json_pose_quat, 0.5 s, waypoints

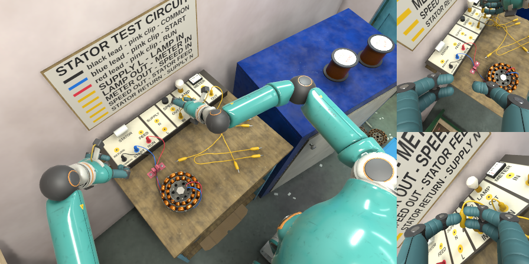R 698 -110 122, 85 -14 -51, -47 -65 -60, 4, tips 0 -11 129, 12 9 131, -12 10 131. L 637 214 216, 23 -46 -86, -92 -39 -4, 29, tips 0 24 130, 12 -23 131, -12 -22 131. Base. Camera 253 241 942, 34 -32 -88, -73 -68 -3
{"right": {"position": [0.698, -0.110, 0.122], "rotation": [0.147, -0.776, 0.393, -0.470], "gripper": 0.004, "thumb": [0.000, -0.011, 0.129], "index": [0.012, 0.009, 0.131], "middle": [-0.012, 0.010, 0.131]}, "left": {"position": [0.637, 0.214, 0.216], "rotation": [0.131, 0.800, -0.537, 0.233], "gripper": 0.029, "thumb": [0.000, 0.024, 0.130], "index": [0.012, -0.023, 0.131], "middle": [-0.012, -0.022, 0.131]}, "base": [0.000, 0.000, 0.000]}

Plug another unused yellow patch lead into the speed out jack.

{"right": {"position": [0.741, -0.116, 0.117], "rotation": [-0.001, -0.735, 0.252, -0.630], "gripper": 0.000, "thumb": [0.000, 0.008, 0.115], "index": [0.012, -0.007, 0.120], "middle": [-0.012, -0.007, 0.120]}, "left": {"thumb": [0.000, 0.023, 0.130]}}
